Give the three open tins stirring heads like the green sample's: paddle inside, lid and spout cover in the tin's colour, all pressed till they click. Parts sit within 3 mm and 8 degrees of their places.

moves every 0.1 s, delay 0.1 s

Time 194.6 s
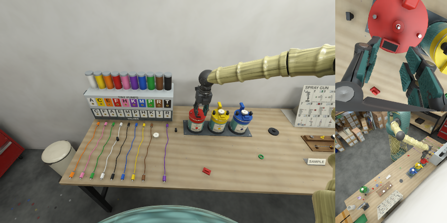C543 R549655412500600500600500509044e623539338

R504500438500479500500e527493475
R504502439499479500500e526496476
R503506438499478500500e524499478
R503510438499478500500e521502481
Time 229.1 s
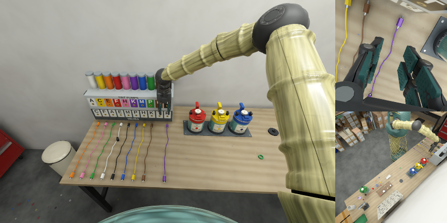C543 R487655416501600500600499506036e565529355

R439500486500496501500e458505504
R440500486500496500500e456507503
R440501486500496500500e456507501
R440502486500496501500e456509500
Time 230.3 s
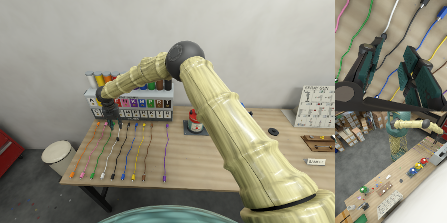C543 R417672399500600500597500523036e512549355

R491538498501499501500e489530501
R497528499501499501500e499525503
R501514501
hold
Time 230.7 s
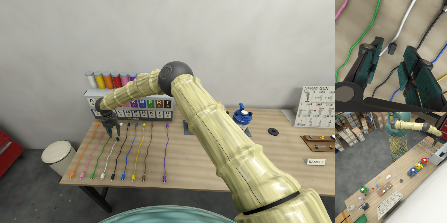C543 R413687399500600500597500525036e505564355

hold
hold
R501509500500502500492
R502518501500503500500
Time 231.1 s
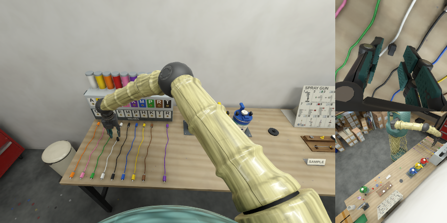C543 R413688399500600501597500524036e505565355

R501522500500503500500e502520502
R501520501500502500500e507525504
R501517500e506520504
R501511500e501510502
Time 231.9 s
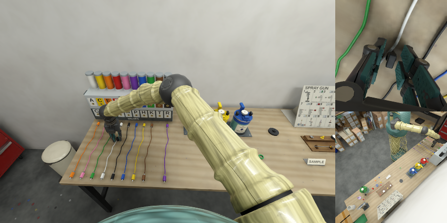C543 R414699399500600500598500520028e506576356

hold
hold
hold
hold
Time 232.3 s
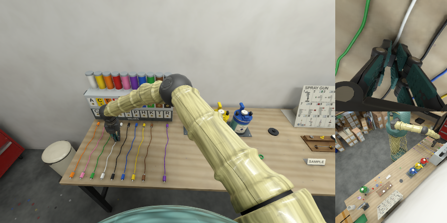C543 R414699399500600500598500520011e506576356

hold
R500488500
R501474500500501501500
R504457501e512468503
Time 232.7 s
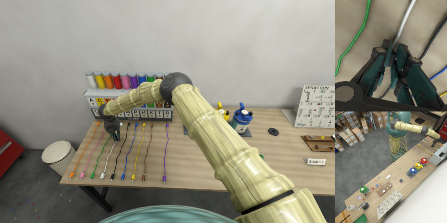C543 R414695399500600500598500520011e506575356

R509449501500501500500e517463503
R517444504500502499500e524457502
R525445505499502500500e529458503
R534450506499502500500e537459502
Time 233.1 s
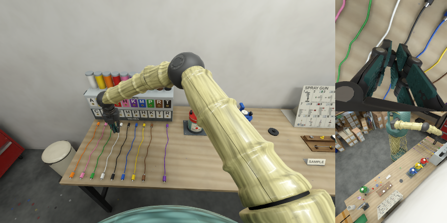C543 R419674400500600501598500518011e513558357

R542455507499503500500e541462502
R549463508499503500500e545466501
R553470510499502499500e547472500
R556476510499502499500e548477499
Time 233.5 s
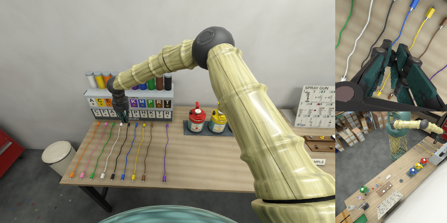C543 R438656403499600501599501514011e531541358

R557481511499503500500e549481498
R560486511500503500500e549482496
R561490511500503499500e548486495
R561492511500503499500e548491495
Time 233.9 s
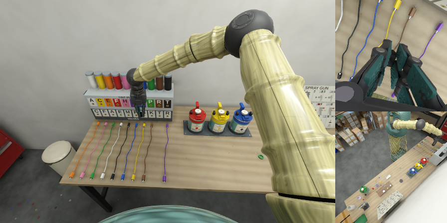C543 R463649407499600501599501511011e552532357

R560496510499503500500e547494494
R561498511499503500500e546495492
R560499511500503499500e544497491
R560500510500503499500e543498490
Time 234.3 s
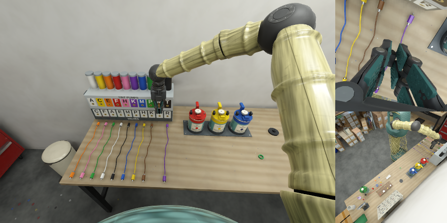C543 R489647412499600500600501506011e572528354

R560500510e542498489
R560500510500502500500e541500488
R560500511500503500500e540502488
R560502511500503499500e539504487
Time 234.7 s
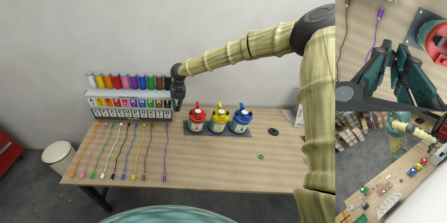C543 R515647417499600500600501503011e591528349

R560504511500503499500e537506487
R558506510e534507487
R558508510500502500500e532509488
R554513509e529513490
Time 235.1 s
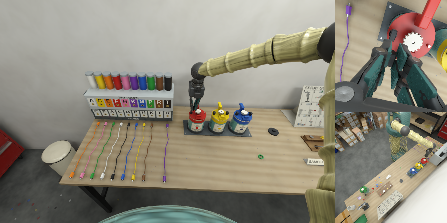C543 R541649421499600500600501499011e608530343

R546517508500502499500e522514493
R531519506
R516517503
R505511500
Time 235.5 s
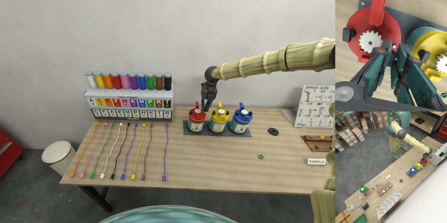C543 R559657424500600500600500497011e618537340

hold
hold
R499499500
hold
hold
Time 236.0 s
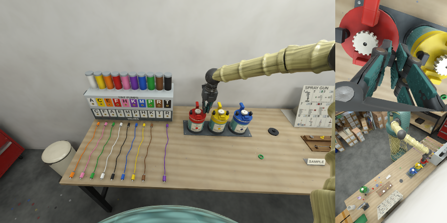C543 R559658424500600500600500497011e618537341

R498499500
hold
hold
R499500500
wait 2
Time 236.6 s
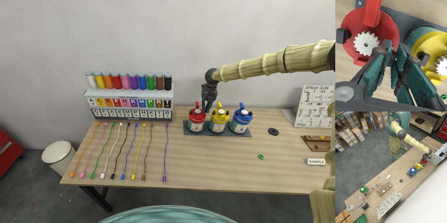C543 R559658425500600500600500497011e618537341

R500501500
R500503499500501500500
R499504499
R499505500
R499505500
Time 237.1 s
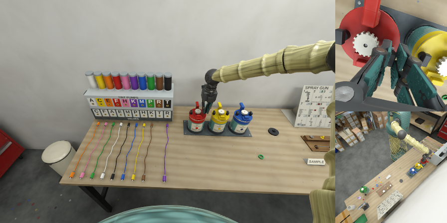C543 R559659424500600500600500496011e617538341

R500505500
R500505500
R500507500
R500509500
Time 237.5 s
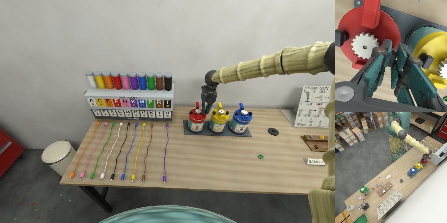C543 R559661425500600500600500496011e617538342

R500512500
R500514500
R500517500e502511503
R500519500
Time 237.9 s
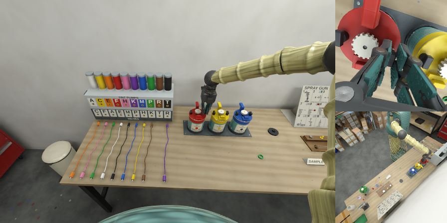C543 R559661425500600501600500496011e617538343

R500521500
R500502502500500500500
R500502501499500500500
hold
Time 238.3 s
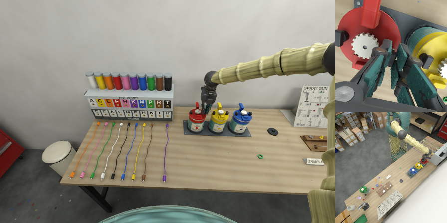C543 R559661425501600501600500496011e617539343

hold
hold
hold
R499501498499500501500
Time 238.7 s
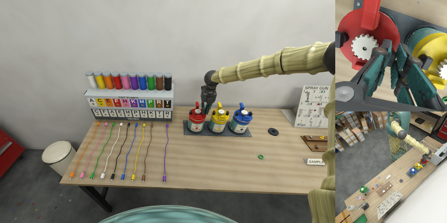C543 R559661425501600501600499496011e617539342

R500495498
R500489498
R500489499
hold
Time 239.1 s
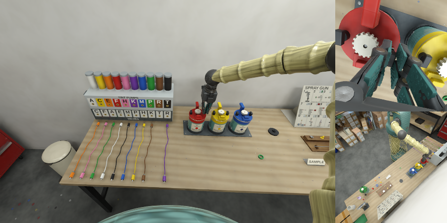C543 R559659424500600500600500496011e617537341

hold
hold
hold
hold
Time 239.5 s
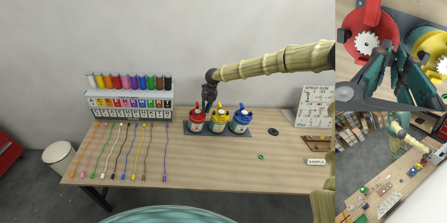C543 R559658424500600500600500496011e618537341

hold
R500500499
hold
hold
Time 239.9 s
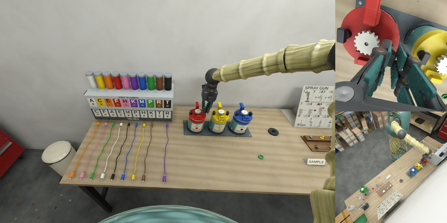C543 R559658424500600500600500496011e618537341

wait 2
R499501500
R500504500
R500506500
R499505500e501505502
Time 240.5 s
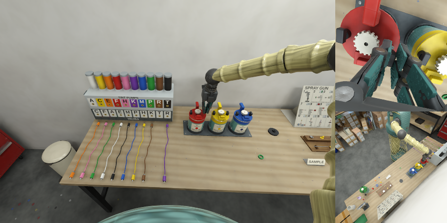C543 R559659424500600500600500496011e618537341

R499505500e501504501
R500505500e500503501
R500506499e500504501
R500506499
